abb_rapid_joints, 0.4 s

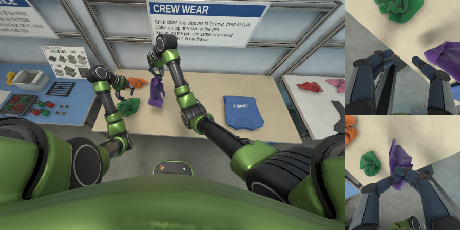R joints -28 45 81 24 -93 149, 632 123 1227, 0 0 -100, -38 -93 0, 0, tips 0 -10 141, 12 -8 142, -12 5 146. L joints 21 18 113 40 -110 130, 537 324 1142, 0 0 -100, 64 -77 0, 41, tips 0 29 146, 12 -28 146, -12 -29 146. Torso joints 776. Base. Head 3 63. Camera 99 5 1762, 45 2 -89, 5 -100 0
T_ROB_R: MoveAbsJ [-28.0,44.9,81.5,24.3,-93.0,148.9], vmax, fine, tool0;
T_ROB_R: g_MoveTo 0.0;
T_ROB_R: Set_thumb [0.0,-10.0,140.8];
T_ROB_R: Set_index [11.5,-7.9,142.0];
T_ROB_R: Set_middle [-11.5,4.5,145.6];
T_ROB_L: MoveAbsJ [20.9,18.0,112.5,40.3,-109.9,130.2], vmax, fine, tool0;
T_ROB_L: g_MoveTo 40.5;
T_ROB_L: Set_thumb [0.0,29.2,145.6];
T_ROB_L: Set_index [11.5,-28.2,146.5];
T_ROB_L: Set_middle [-11.5,-28.7,146.4];
Set_torso [776.3];
Set_base [0.0,0.0,0.0];
Set_head [2.9,62.9];

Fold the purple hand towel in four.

T_ROB_R: MoveAbsJ [-27.9,44.9,81.4,24.4,-92.9,148.8], vmax, fine, tool0;
T_ROB_R: Set_thumb [0.0,12.4,128.1];
T_ROB_R: Set_index [11.5,-23.2,131.0];
T_ROB_R: Set_middle [-11.5,-19.6,130.9];
T_ROB_L: MoveAbsJ [20.9,18.0,112.4,40.3,-109.8,130.1], vmax, fine, tool0;
T_ROB_L: g_MoveTo 40.6;
T_ROB_L: Set_thumb [0.0,29.3,145.6];
T_ROB_L: Set_index [11.5,-28.3,146.4];
T_ROB_L: Set_middle [-11.5,-28.8,146.3];
Set_torso [733.6];
Set_base [0.2,-0.2,0.0];
